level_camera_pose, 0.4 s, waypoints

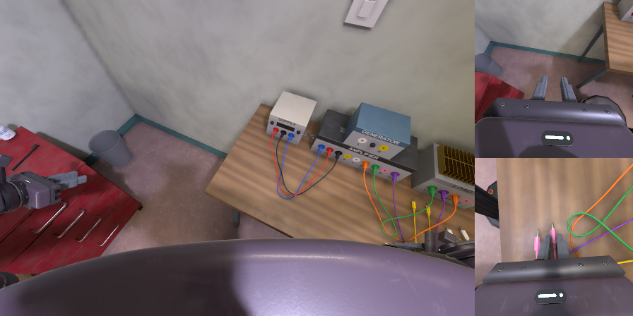R 536 678 67, -44 87 23, 47 0 88, 12. L -472 491 237, 27 70 66, 93 -1 -38, 27. Base. Camera 1477, 0 85 53, 100 0 0
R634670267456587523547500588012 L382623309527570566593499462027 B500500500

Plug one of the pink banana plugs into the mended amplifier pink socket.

R635651270462587533566500575000
